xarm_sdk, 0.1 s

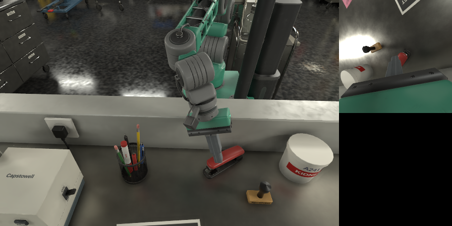R 84 510 83, -32 23 -92, 92 -16 -36, 0. Camera 201 877 576, 4 -74 -67, -100 -5 -1
arm.set_servo_cartesian([84.0, 510.4, 83.3, -158.9, -9.3, 76.6])
arm.set_gripper_position(0)

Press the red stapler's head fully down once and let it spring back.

arm.set_servo_cartesian([84.0, 510.5, 66.2, -158.9, -9.5, 76.5])
arm.set_gripper_position(2)
